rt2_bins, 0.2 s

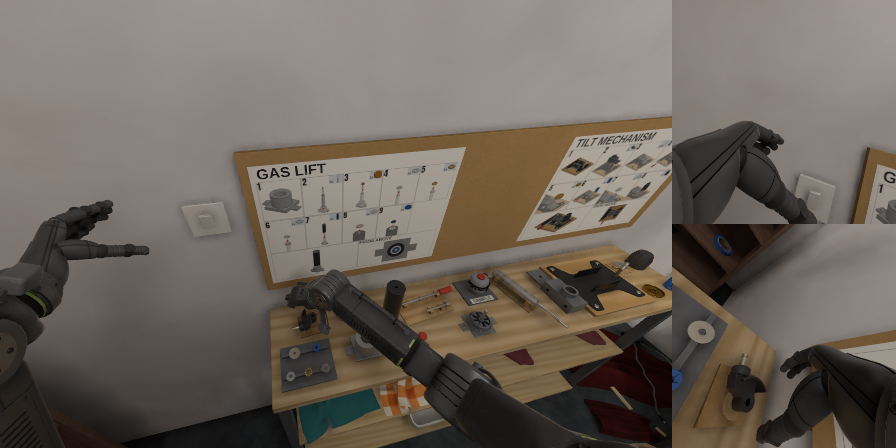R 583 -28 86, 34 -21 -91, 43 90 -5, 67, tips 12 -1 105, 20 79 105, 6 78 106, -8 34 56, -18 33 50. L 503 235 474, 71 -60 -36, -70 -59 -41, 81, tips 13 10 103, 18 -89 104, 3 -89 105, -11 -90 102, -24 -88 86. Base. Camera 139 -17 716, 77 -17 -61, -21 -98 0

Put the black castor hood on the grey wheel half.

0 128 127 125 128 128 128 43 128 128 128 128 128 128 128 128 128 128 128 128 128 128 128 128 128 128 128 128 128 0 128 128 128 128 128 128 128 128 128 128 128 128 128 128 128 128 128 128
